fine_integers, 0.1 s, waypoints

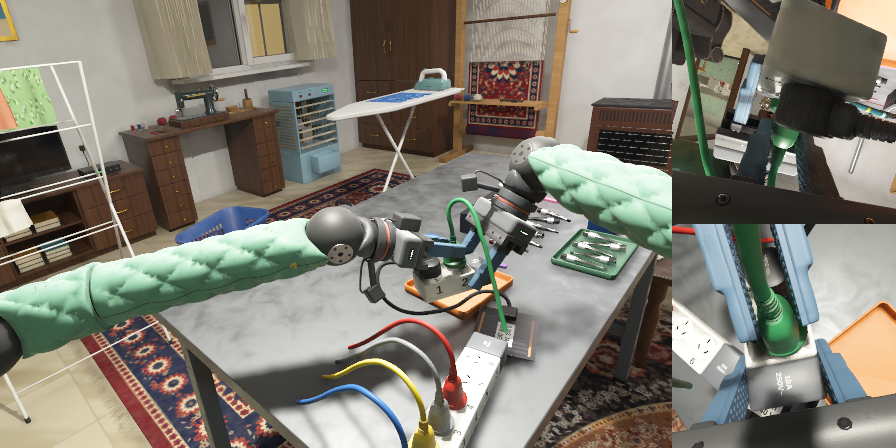R 626 -672 111, -2 56 -83, 100 3 0, 55. L 631 -645 161, 9 -95 -31, 99 12 -8, 23. Camera 46 -364 498, 90 -14 -40, -19 -98 -9
62567,-67152,11091,-18494,-19128,-5649,5467,63081,-64461,16139,12986,15648,-10378,2279

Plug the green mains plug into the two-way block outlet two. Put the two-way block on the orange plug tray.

62531,-67143,11936,-18282,-19046,-5946,4476,63202,-64797,13613,12997,15688,-10333,1399
